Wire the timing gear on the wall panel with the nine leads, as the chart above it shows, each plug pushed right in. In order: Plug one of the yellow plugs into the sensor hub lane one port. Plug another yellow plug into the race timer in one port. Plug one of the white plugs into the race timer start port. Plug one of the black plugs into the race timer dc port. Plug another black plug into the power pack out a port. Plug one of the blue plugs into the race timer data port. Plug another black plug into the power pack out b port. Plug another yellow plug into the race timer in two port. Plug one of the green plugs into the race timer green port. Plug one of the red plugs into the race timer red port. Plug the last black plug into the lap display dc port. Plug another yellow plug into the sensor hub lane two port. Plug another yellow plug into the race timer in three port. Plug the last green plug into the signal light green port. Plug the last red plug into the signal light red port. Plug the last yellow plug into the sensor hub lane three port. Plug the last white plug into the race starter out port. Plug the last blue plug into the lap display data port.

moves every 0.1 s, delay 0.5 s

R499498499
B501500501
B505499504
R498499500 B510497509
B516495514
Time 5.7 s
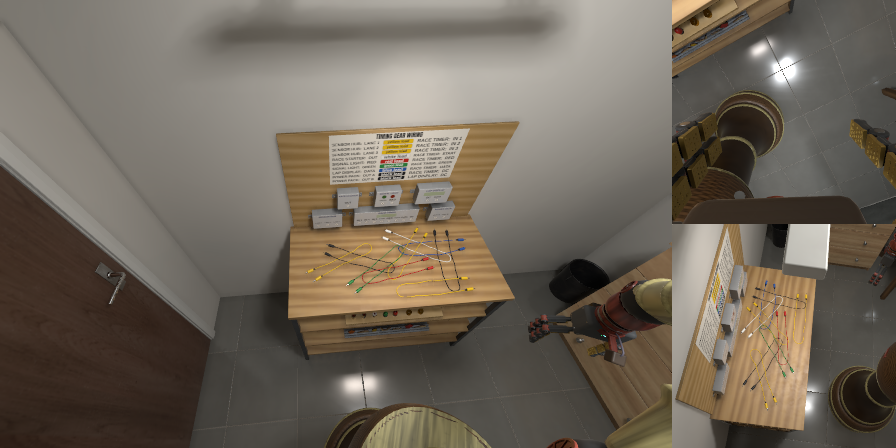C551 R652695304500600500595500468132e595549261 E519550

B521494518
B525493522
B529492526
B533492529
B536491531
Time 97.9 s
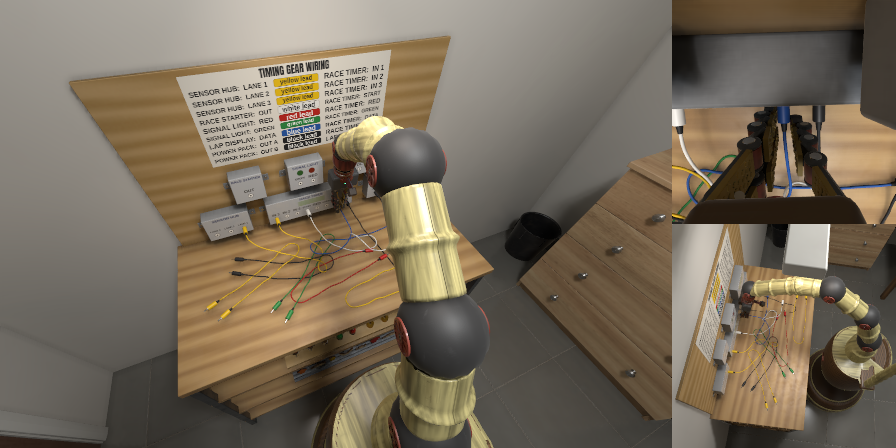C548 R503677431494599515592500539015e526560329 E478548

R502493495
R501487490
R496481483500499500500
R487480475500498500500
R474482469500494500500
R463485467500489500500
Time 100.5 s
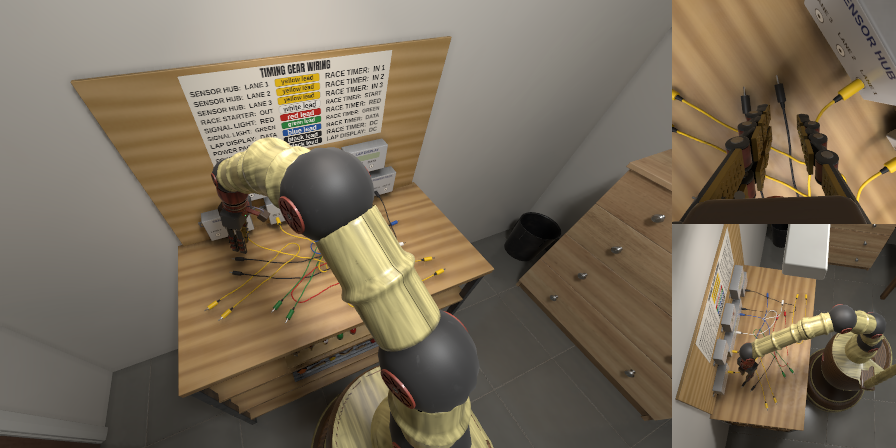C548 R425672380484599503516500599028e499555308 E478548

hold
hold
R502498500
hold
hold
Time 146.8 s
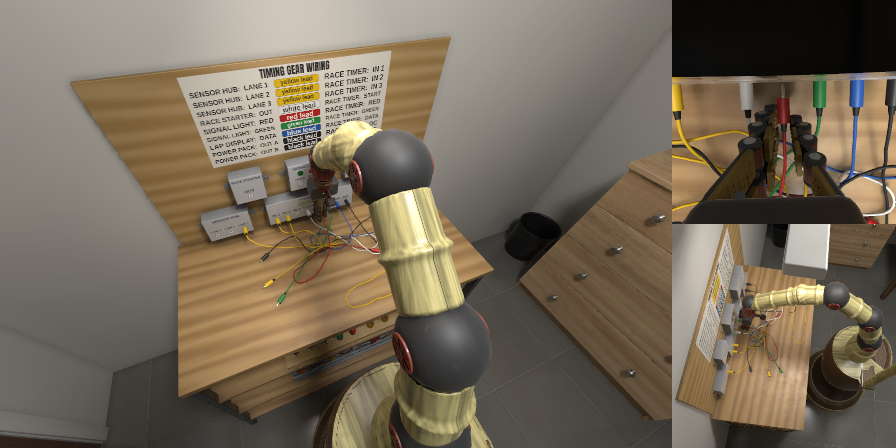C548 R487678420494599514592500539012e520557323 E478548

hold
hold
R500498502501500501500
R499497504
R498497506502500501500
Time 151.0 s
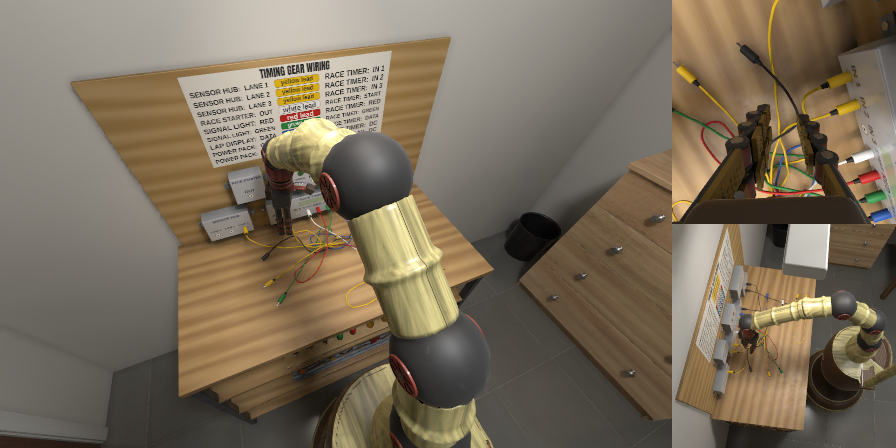C548 R458668395494600500488500599028e511552313 E478548

R485509491501473500500
R491511494501484500500
R495511497501493500500
R499507498
hold
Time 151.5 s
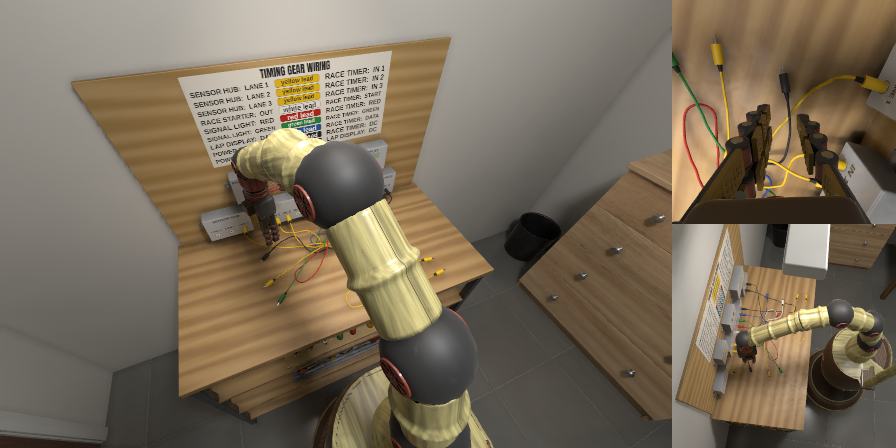C548 R445671388500600499428501569028e503555313 E478548

hold
hold
R503506500500506501494
R504514500500511501500
R505521500499510500500
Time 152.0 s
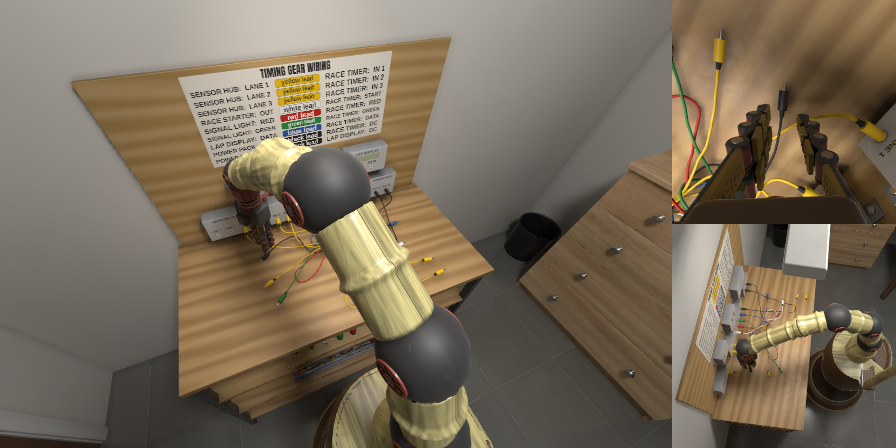C548 R441676386501600500415500553028e499557313 E478548

R503521500500507500500
R502520499500504500500
R502515499
R501510499
R501506500
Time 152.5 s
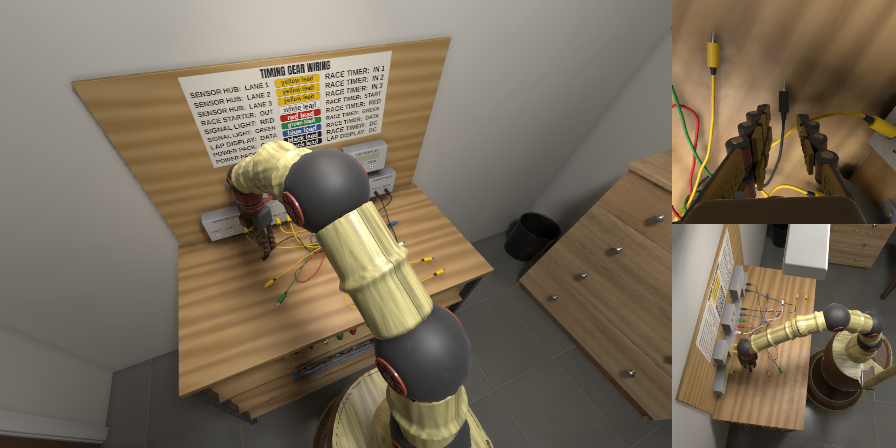C548 R442680386500600500421500561028e499558314 E478548

hold
hold
R501498499501500500477
hold
R501498499
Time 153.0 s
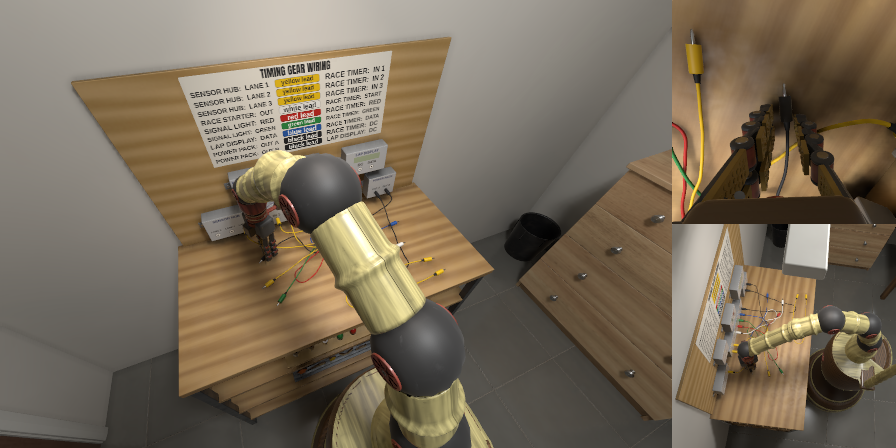C548 R442690386500600499424501565022e497562317 E478548

hold
hold
hold
hold
hold
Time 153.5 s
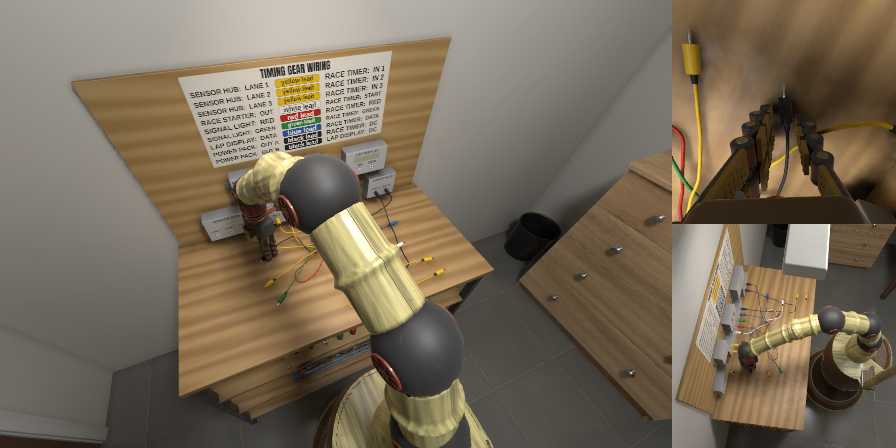C548 R442690386500600500424500564022e497562317 E478548

hold
hold
hold
hold
R502492499
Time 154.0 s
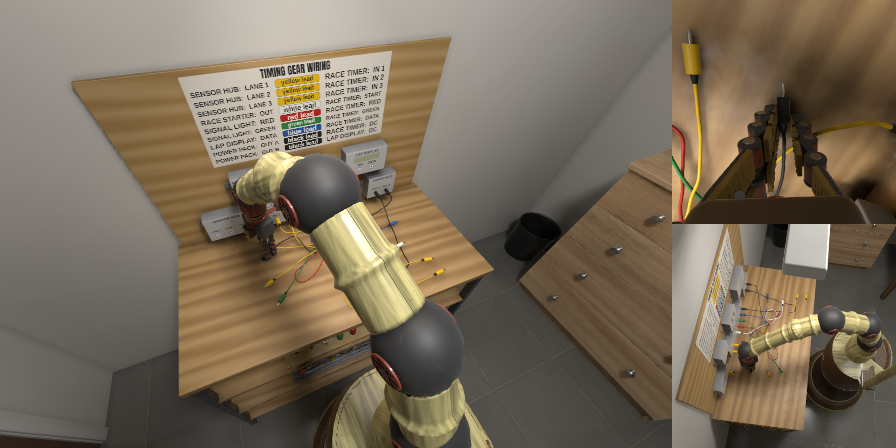C548 R442690386500600500424500565012e497562317 E478548

R502484499
R506474500499502501500
R512467501499506501500
R522463502499514501500
R531463503498522502500
R537466504498527502500
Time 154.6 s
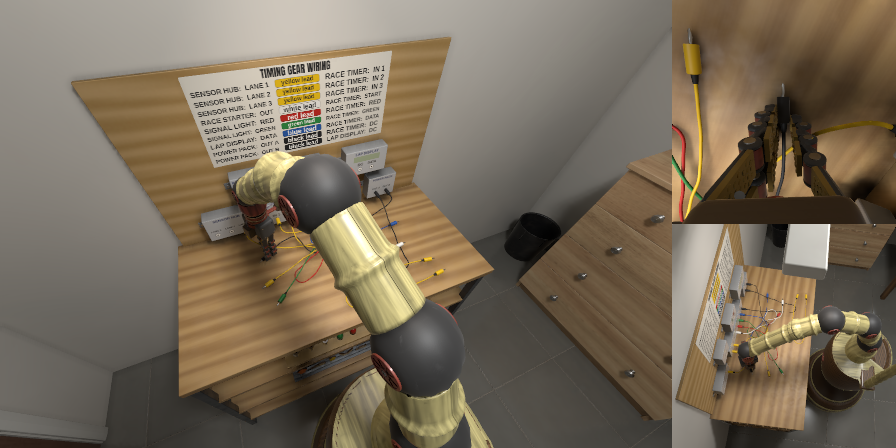C548 R442689386500600500424500565012e497562316 E478548

R540469506498529502500
R542473507498529502500
R543475507498529503500
R543476508499529503500
R544477508499529502500
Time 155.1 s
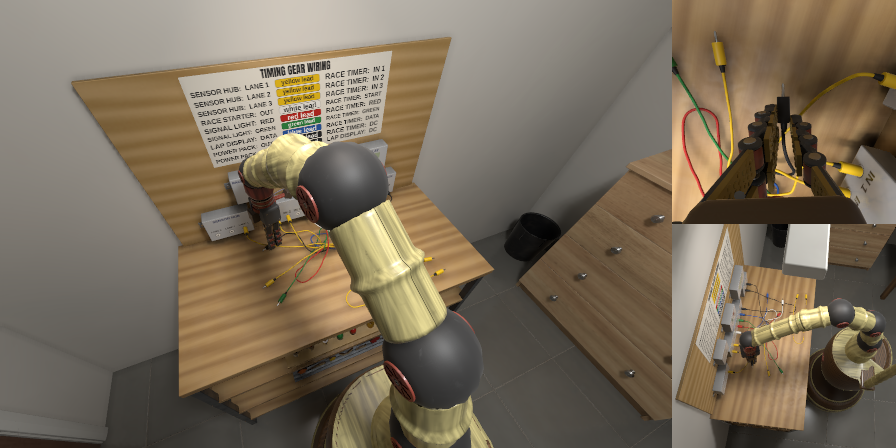C548 R451674387498600499438499578012e506554311 E478548

R545478510500529502500
R545480511500529502500
R545480512501529502500
R545481513501529502500
R545481515501529502500
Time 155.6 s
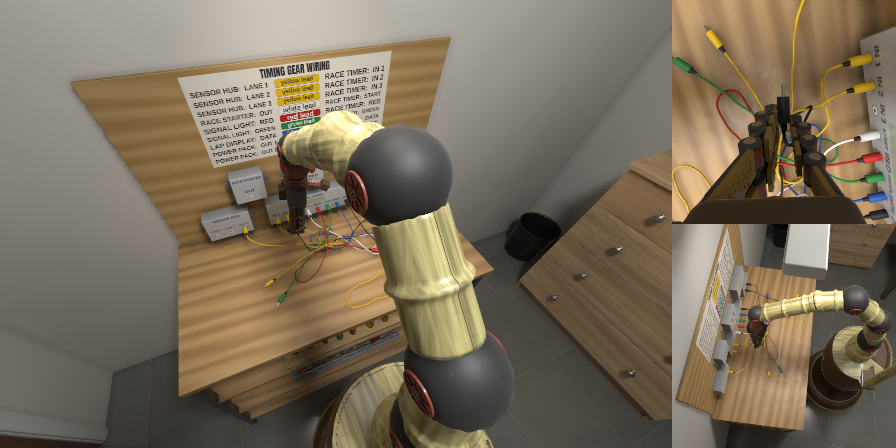C548 R472660391491600499486500599012e519546305 E478548

R545482517501528502500
R545484520502528502500
R544485522503528501500
R542486525503527501500
R540488530503526501500
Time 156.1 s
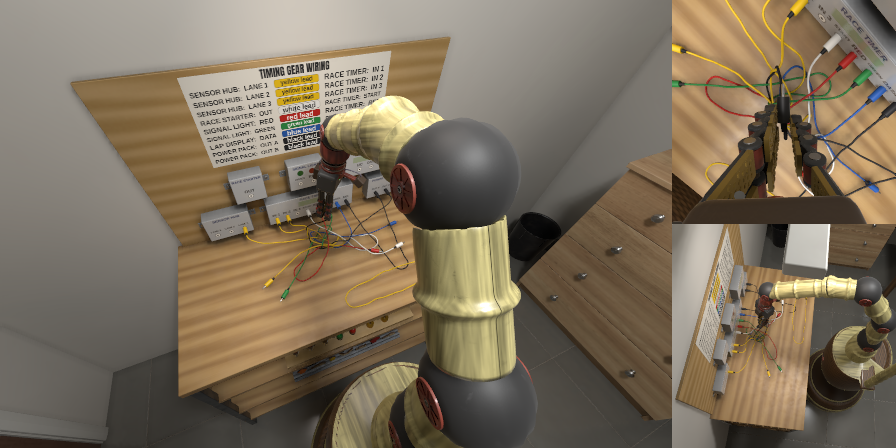C548 R495650397487599506539500592012e530541299 E478548

R535493537502522500500
R527498541501516499500
R515504540501508499500
R504507535
R497508524
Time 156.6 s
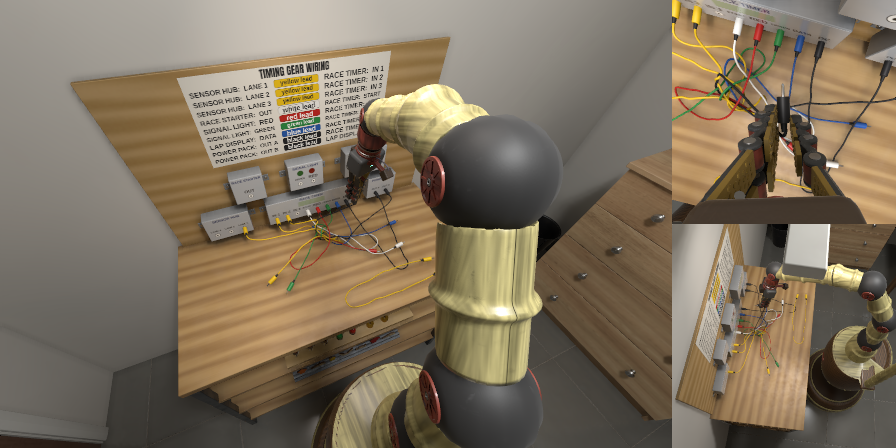C548 R517642409487598516580501560012e536540299 E478548

R495506514
R496502506
hold
R499498499501500500500
hold
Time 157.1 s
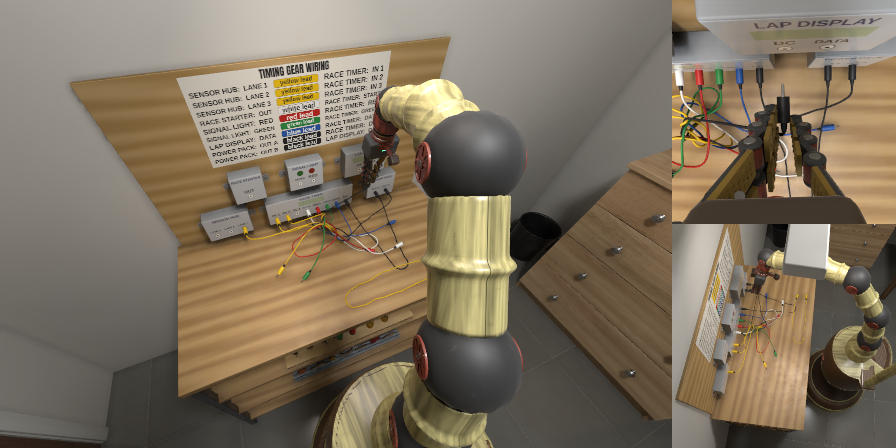C548 R528643429491598519592501539012e538547314 E478548

hold
hold
R500497501
R499497503
R498497504499500499500
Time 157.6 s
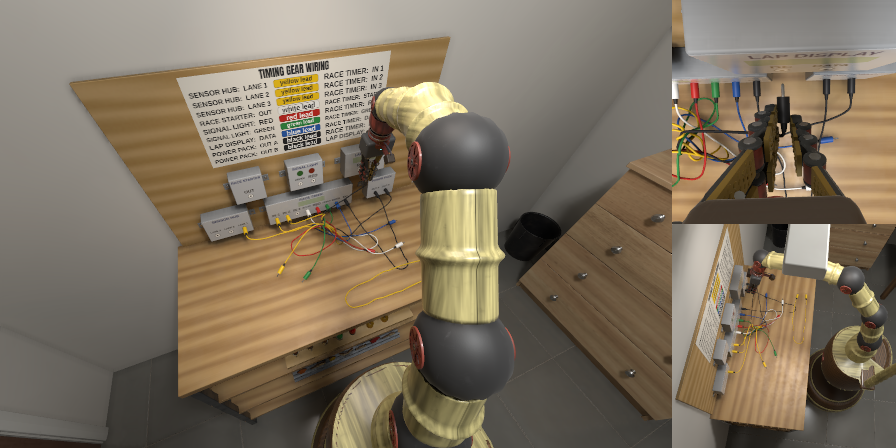C548 R527645433491598520592500539012e537549318 E478548

R498498504
R498498504
R499498504
R499498504
R499498504501500500500
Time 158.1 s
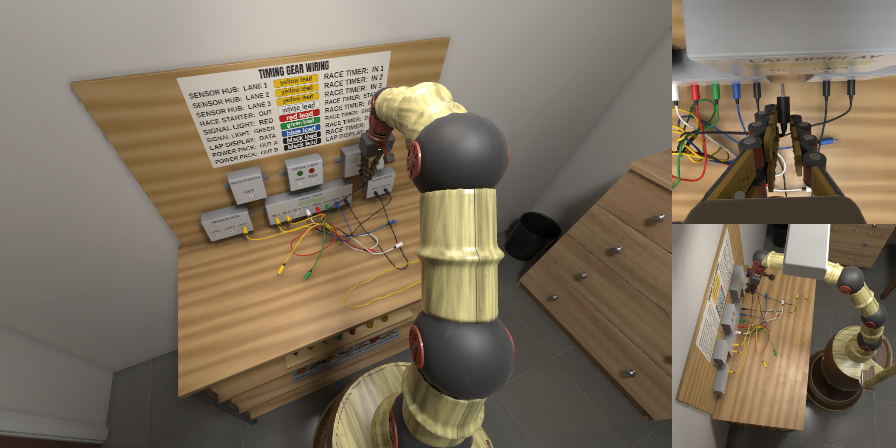C548 R526645434491597521592500539012e537549318 E478548

R498498505
hold
hold
hold
hold
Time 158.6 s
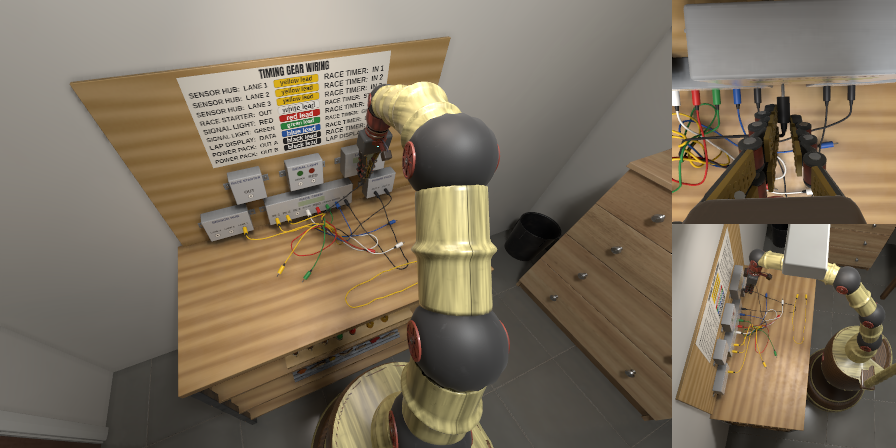C548 R525645436492598519592500539012e537551321 E478548

R500497500
R499497502501499500500
R498496504
R498496506
R497496507
R497496507
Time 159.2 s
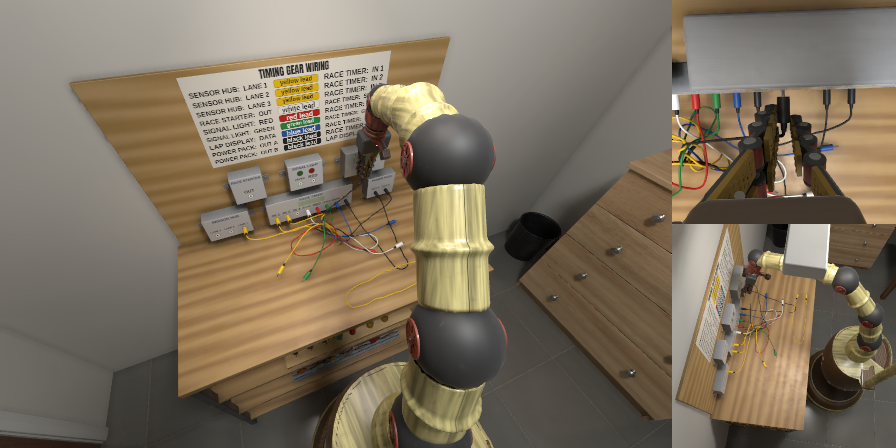C548 R524645438492598520592500538012e536552322 E478548

R497496508503500501500
hold
R498495505
hold
hold
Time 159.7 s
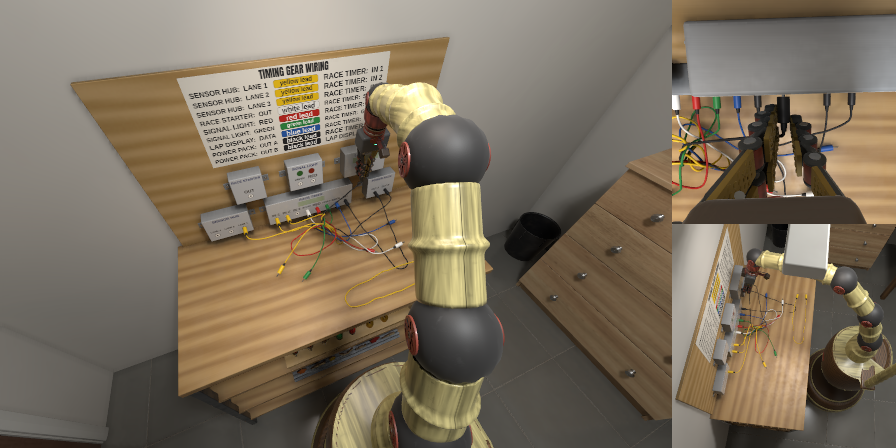C548 R524645440492598518592500539012e536553325 E478548

R499497502502500500500
R500498500501500500516
R500498499500500500500
hold
hold
hold
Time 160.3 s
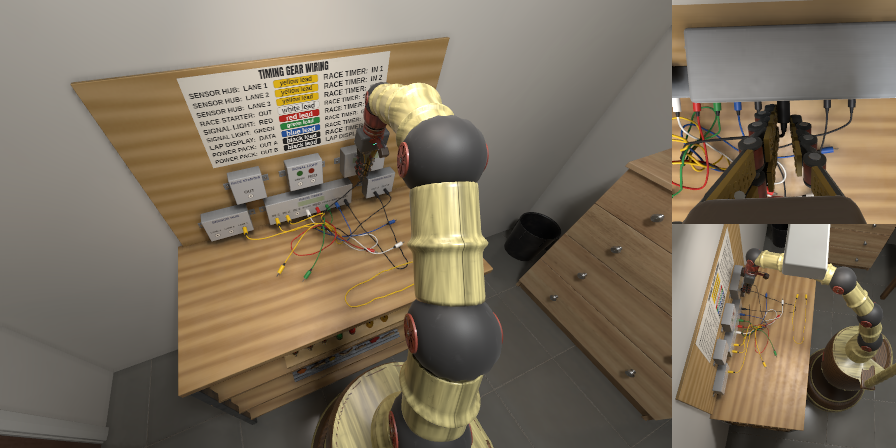C548 R523645440492598518592500539012e536553326 E478548

hold
hold
hold
hold
hold
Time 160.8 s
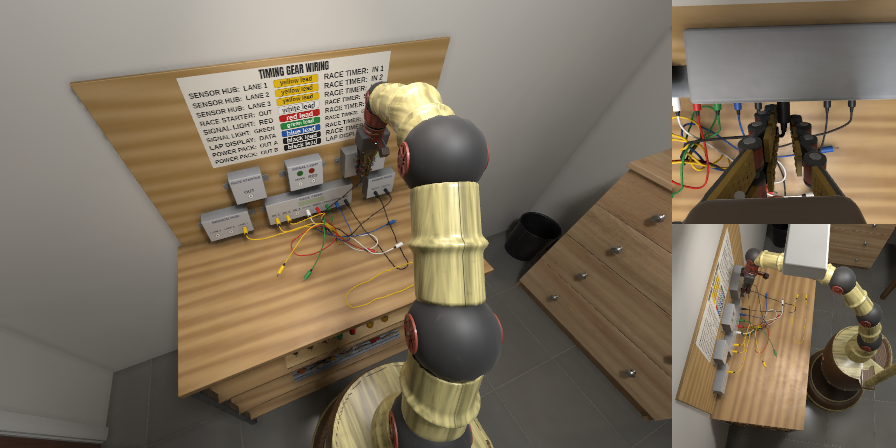C548 R524645440492598518592500539014e536553325 E478548

hold
hold
R499498499
R498498498
hold
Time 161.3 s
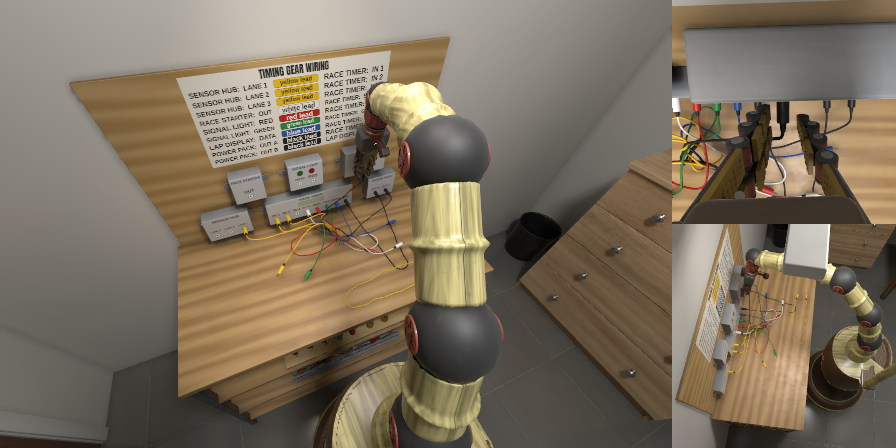C548 R524645439492598518592500539028e536553324 E478548

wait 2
R502494495
R504489489
R507485478
R510485468500499500500
R510488458500495500500
R507494451500488500500
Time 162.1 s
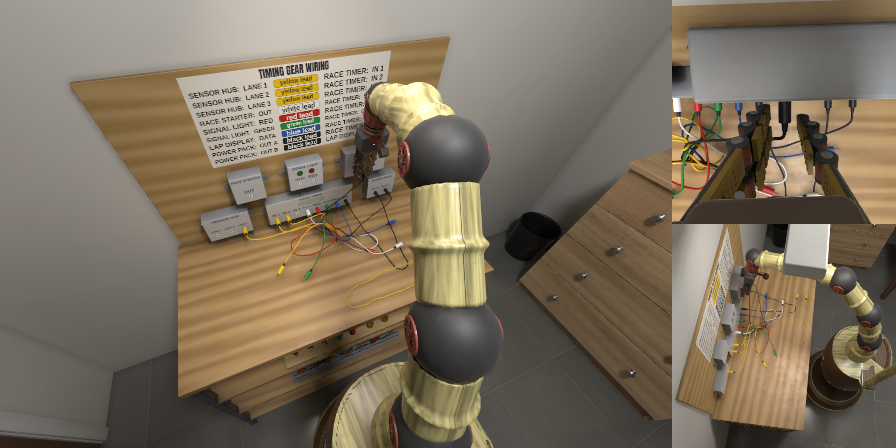C548 R523645439492598518592500539028e536553324 E478548

R499501450499479500500
R492507454499472499500
R484512460499467499500
R478514464499465499500
R473515469498465499500
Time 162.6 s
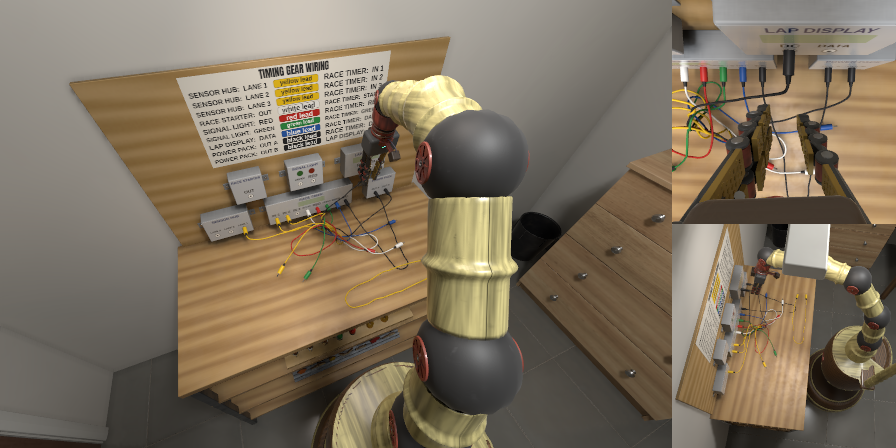C548 R528640424491598519590500544028e538545312 E478548

R470515472498466500500
R467516474499466500500
R466516476500466500500
R463516478500467500500
R462516480499467500500
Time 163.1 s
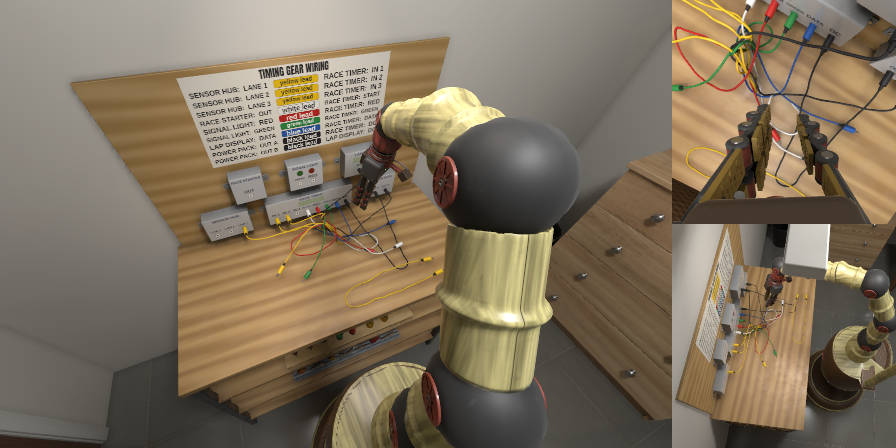C548 R521645403484598511553499584028e538540297 E478548

R460516481500468500500
R459516483500468500500
R459516483500468500500
R459516484500469501500
R458516485500470501500
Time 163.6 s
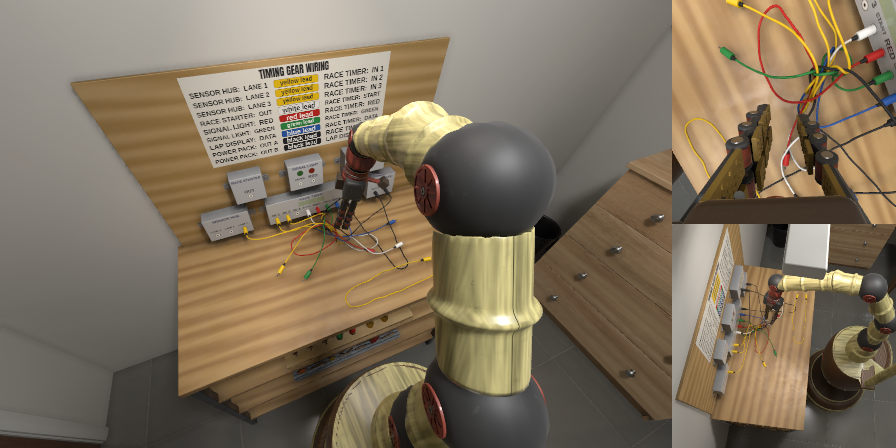C548 R503654390482598499494500600028e534541297 E478548

R458517486500470501500
R457517487500470501500
R458517488500472501500
R464517490501476501500
R472517492501482501500
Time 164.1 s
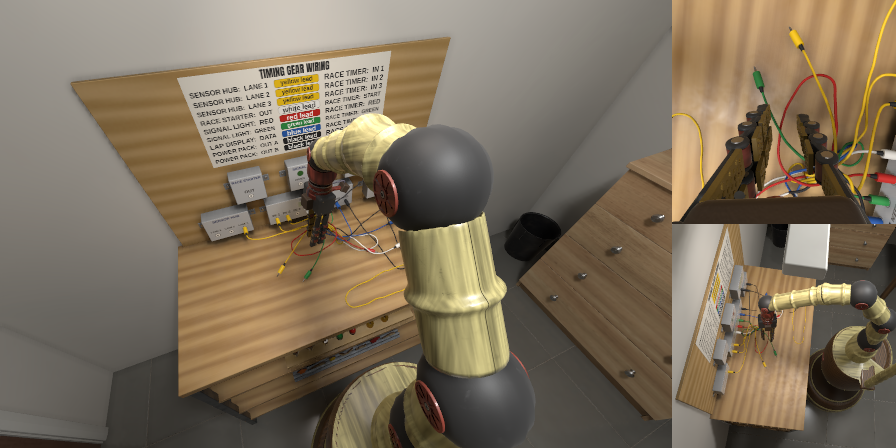C548 R481664381486598489440500580028e525544302 E478548

R483515495500490501500
R492512497
R498506499500500501500
hold
hold
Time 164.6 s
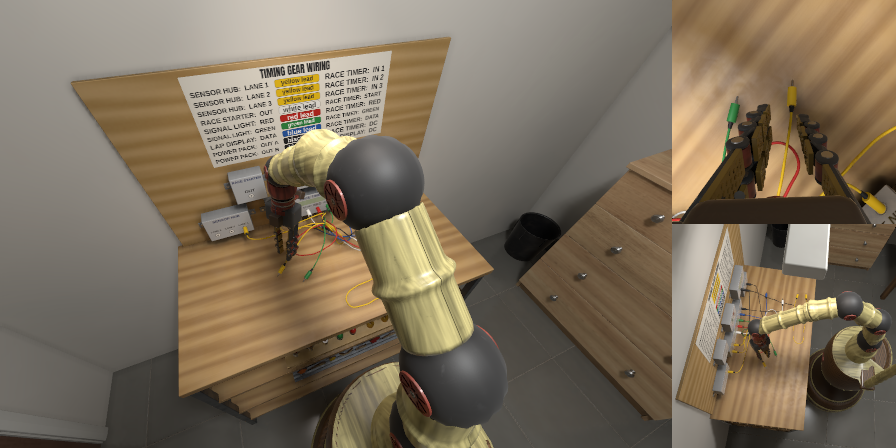C548 R460674375493598484409500541028e513551308 E478548

hold
hold
R502499500
R503499501
hold
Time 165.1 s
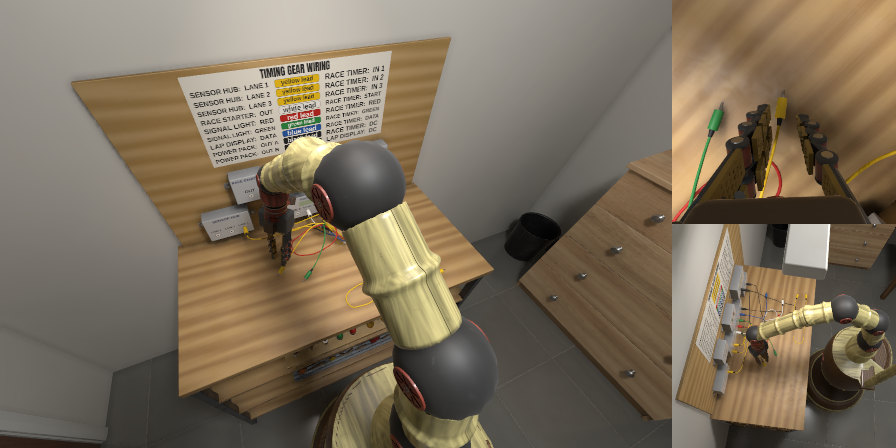C548 R456678374494598483406500535028e509554311 E478548

hold
hold
R502499499504503499494
R503501498507507497500
R504506497510511495500
R504511498512513494500
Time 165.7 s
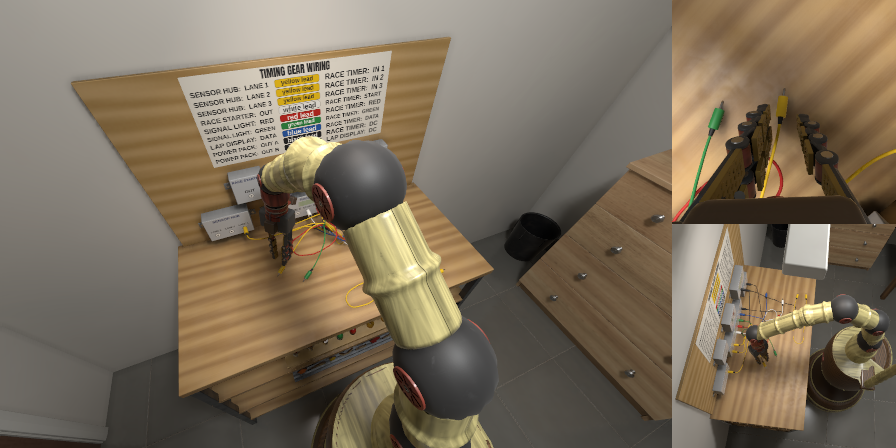C548 R456679375494598483406500535028e509554311 E478548

R503518498508509496500
R502521499
R502517500
R501507500
R501501499
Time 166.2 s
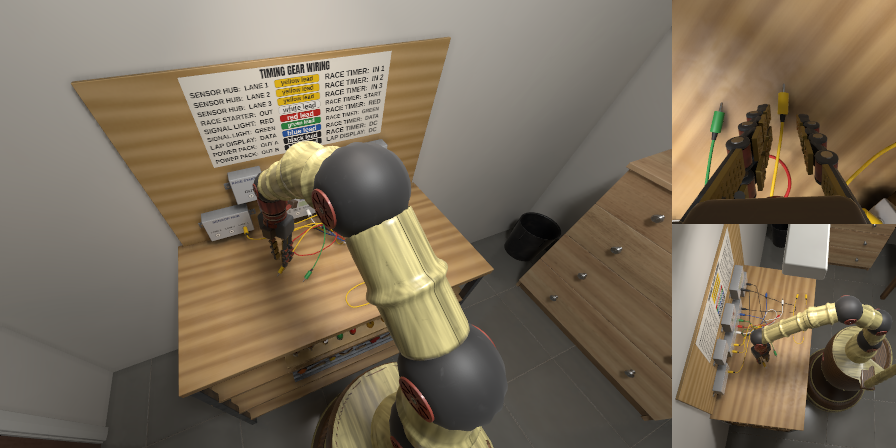C548 R457681374498600495411500546026e509552307 E478548

R501499499501500500478
hold
hold
hold
hold
